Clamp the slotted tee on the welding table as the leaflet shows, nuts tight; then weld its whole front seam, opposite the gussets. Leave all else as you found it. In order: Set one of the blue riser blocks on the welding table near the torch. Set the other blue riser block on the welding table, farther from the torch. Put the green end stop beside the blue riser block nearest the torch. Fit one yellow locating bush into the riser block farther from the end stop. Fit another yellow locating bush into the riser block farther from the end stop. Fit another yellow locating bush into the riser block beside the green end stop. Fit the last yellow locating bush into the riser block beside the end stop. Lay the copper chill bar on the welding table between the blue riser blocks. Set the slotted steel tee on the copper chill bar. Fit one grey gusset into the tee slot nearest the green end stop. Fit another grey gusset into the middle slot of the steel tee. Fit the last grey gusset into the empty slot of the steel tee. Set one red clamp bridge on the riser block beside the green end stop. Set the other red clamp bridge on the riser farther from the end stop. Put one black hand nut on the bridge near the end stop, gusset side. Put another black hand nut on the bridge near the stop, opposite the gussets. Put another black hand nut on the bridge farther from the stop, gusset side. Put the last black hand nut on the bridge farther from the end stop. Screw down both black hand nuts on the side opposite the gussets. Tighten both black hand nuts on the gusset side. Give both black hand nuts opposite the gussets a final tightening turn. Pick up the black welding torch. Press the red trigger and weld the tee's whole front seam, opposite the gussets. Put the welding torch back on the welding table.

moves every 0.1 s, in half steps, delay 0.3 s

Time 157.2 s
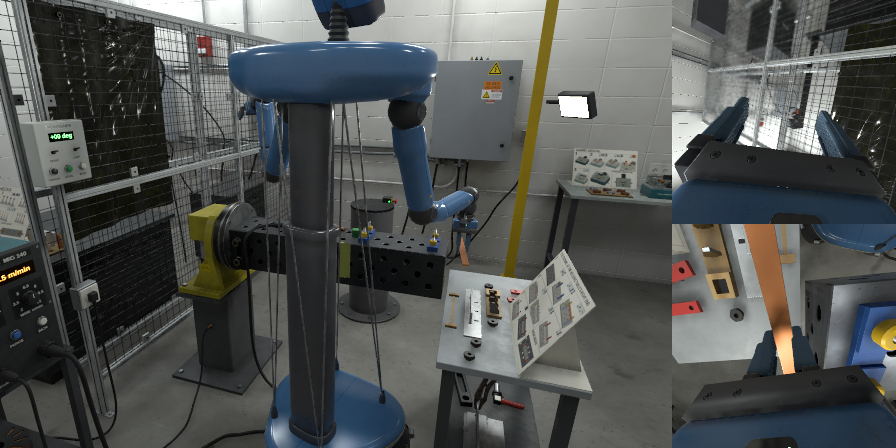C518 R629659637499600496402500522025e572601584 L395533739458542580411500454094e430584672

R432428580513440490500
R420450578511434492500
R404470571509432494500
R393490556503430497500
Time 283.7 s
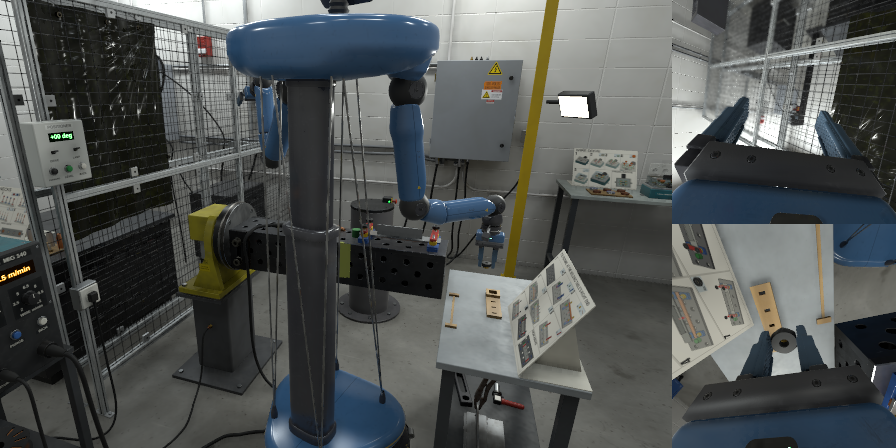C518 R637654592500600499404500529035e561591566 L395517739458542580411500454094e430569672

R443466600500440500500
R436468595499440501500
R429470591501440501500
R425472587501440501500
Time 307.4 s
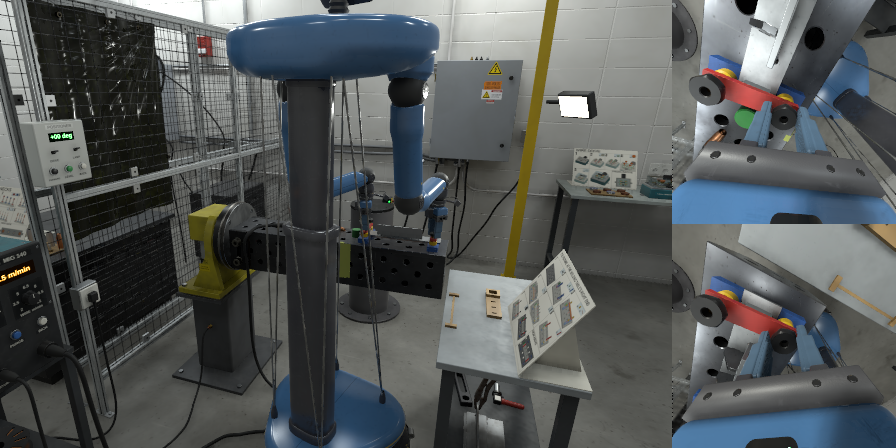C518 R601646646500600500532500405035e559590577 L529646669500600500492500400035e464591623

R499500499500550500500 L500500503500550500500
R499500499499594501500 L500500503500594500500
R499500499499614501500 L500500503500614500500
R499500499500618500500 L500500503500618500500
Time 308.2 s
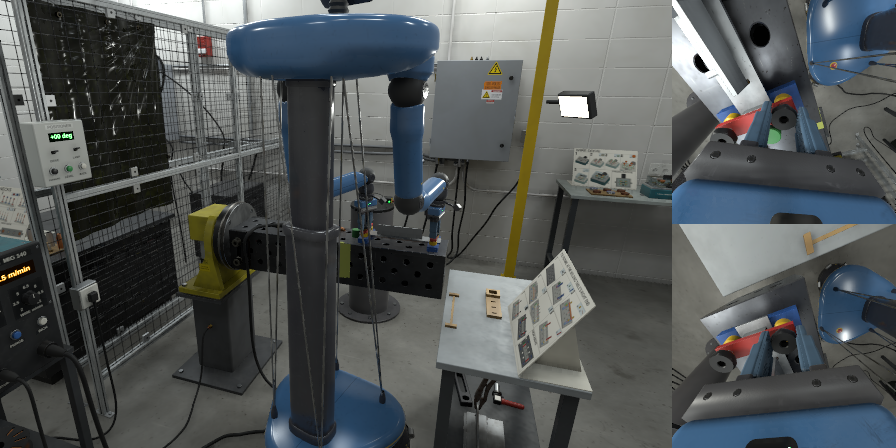C518 R601646645500600500453500412035e559590577 L529646668500600500422500437035e464591623

R501500501500618503500 L501500504500618500500
R501500501500616500500 L501500504500618500500
R501500501500616500500 L503500503500618500500
R503500503501618501500 L503500503500618500500
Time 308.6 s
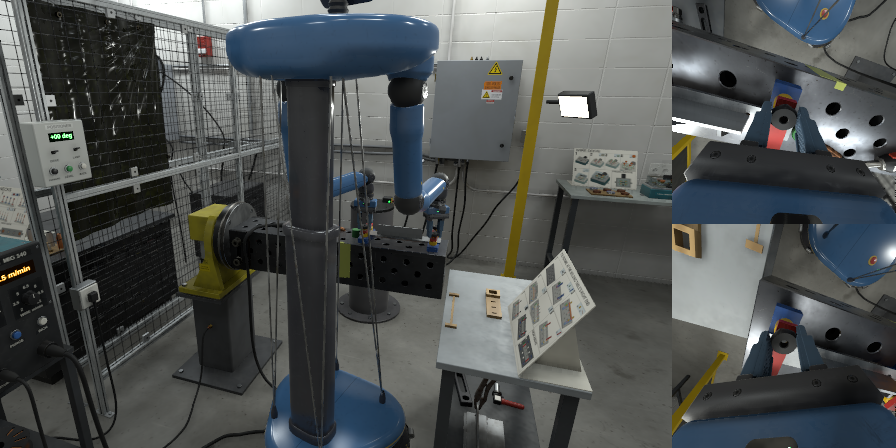C518 R600646645500600500400500492035e559590577 L529646668500600499405500532035e464591623

R503500503501618501500 L503500503500618500500
R504500501501616501500 L503500503500620500500
R504500501501616501500 L503500503499620499500
R504500501501618501500 L504500501499618499500
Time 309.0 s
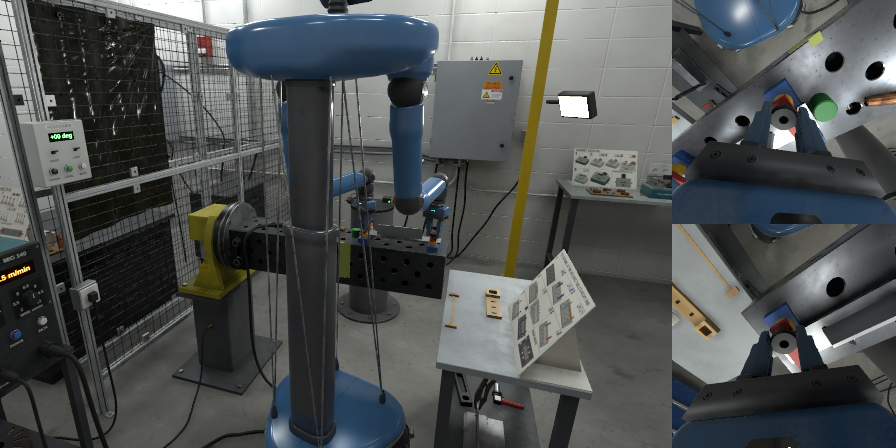C518 R600646645500600500431500572035e559590577 L529647669499600500465500594035e464591623

R504500501500618500500 L504500501500618500500
R506500500500618500500 L504500501500618500500
R506500500500618500500 L503500500500620500500
R504500499500618500500 L503500500500620500500
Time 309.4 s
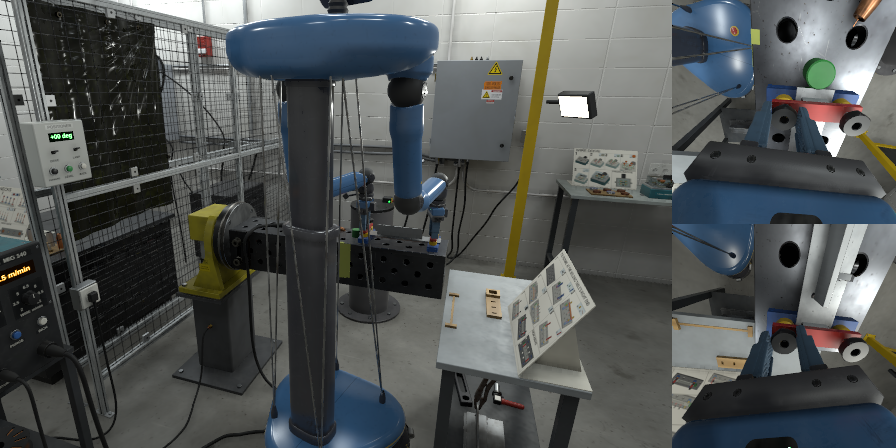C518 R600646645499600500512500599035e559590577 L529647669500600500551500586035e464591623

R504500499499616499500 L503500500500618500500
R506500497499618499500 L503500500500618500500
R503500497500618500500 L503500500500616500500
R503500497500610500512 L501500499500608500512
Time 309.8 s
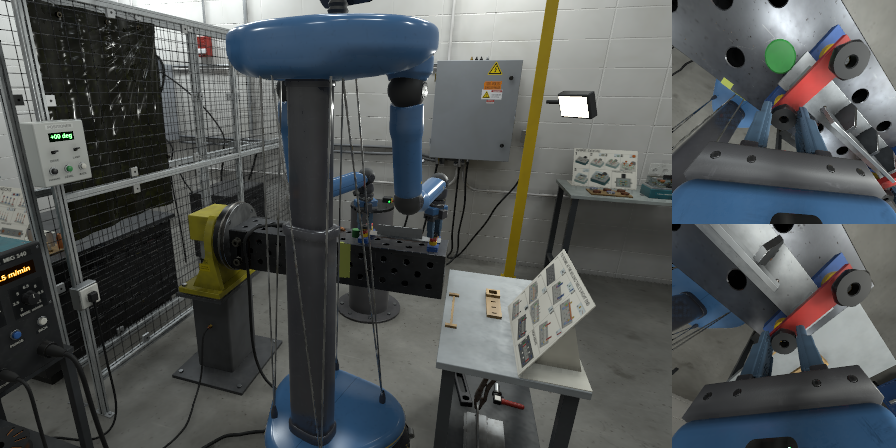C518 R600647646500600501585500553035e559590577 L529647669500600500599500514035e464591623

R503500497500568500500 L500500500500568500500
R501500496500524500500 L500500500500524500500
L500500500500504500500
R500500500500490500500 L501498499500492500500
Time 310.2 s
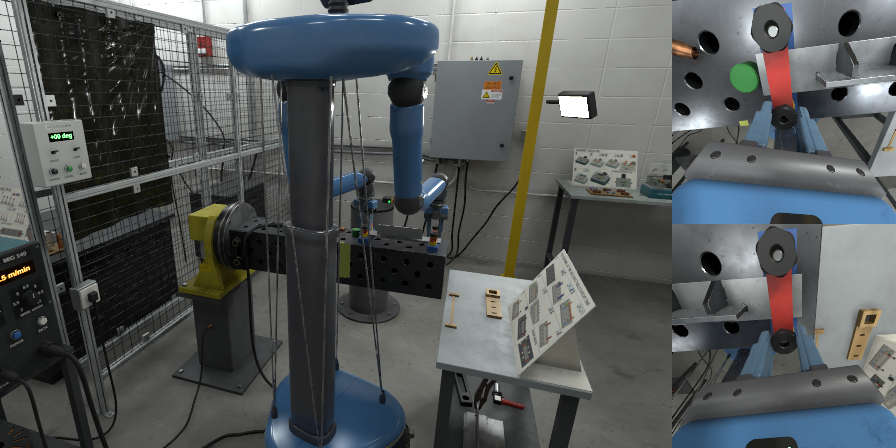C518 R601647646500600501597500474035e559590577 L529647669500600500578500438035e464591623

R500500500500450500500 L500498500500450500500
R500500500500406500500 L499500501500406500500
R500498500499388499500 L500500500500388500500
R499498501499384499500 L500500500500384500500
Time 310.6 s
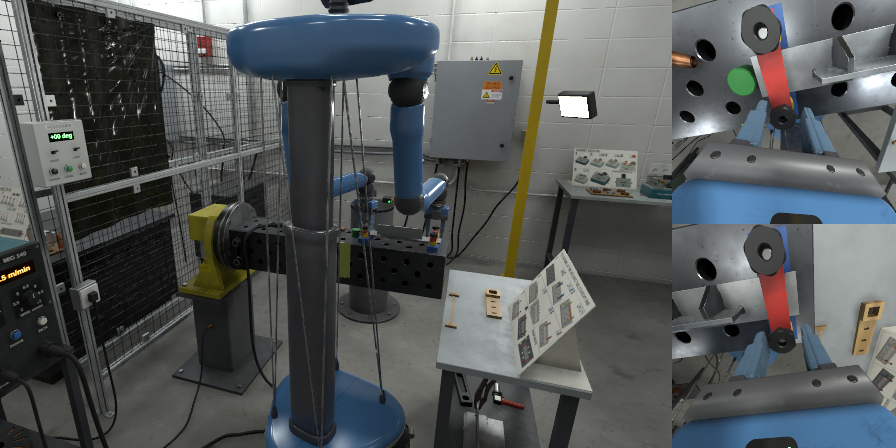C518 R601647645500600501596500472047e559590577 L530647669500600500577500436047e464591623

R500500500500382500500 L500500500500382500500
R500500500500382500500 L500500500500382500500
R500500500500384500500 L499500499500382500500
R500500500500382500500 L499500499500382500500
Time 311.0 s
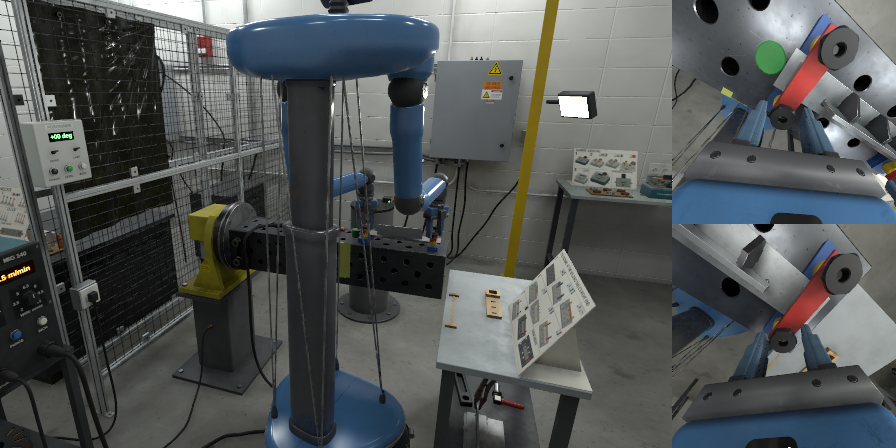C518 R601647645501600500582499558047e559590577 L529647669500600500598500520047e464591623

R500500500500382500500 L500498500500384500500
R500498500500384500500 L500498500500384500500
R500498500500384500500 L500500500500382500500
R499500499500382500500 L500500500500382500500
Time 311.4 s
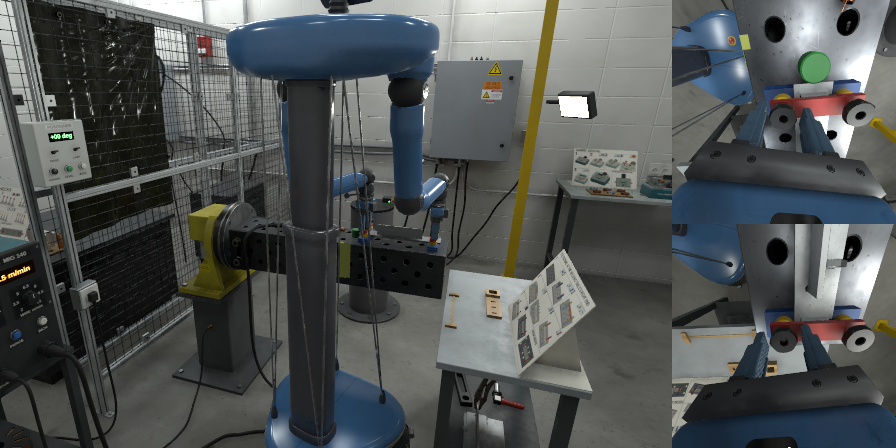C518 R601647645500600501506499600047e559590577 L529647669500600500546500589047e464591623

R499500499500382500500 L500500500500382500500
R500500500500384500500 L500500500500384500500
R500500500500384500500 L500500500500384500500
R500498500499382499500 L500498500500382500500
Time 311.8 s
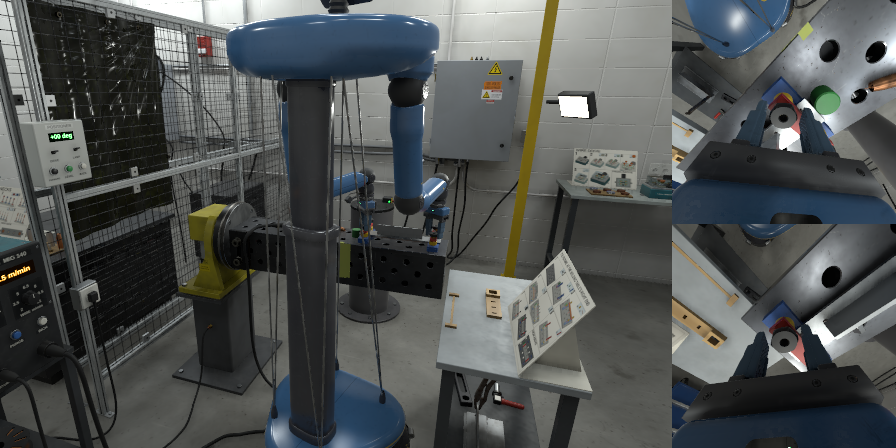C518 R601647645499600501426499567047e559590577 L529647669500600500460500591047e464591623

R500498500500384497500 L500498500500382500500
R500500500500384500500 L500500500500382500500
R499500499500384500500 L499500499500384500500
R500498500500382500500 L500500497501384499500
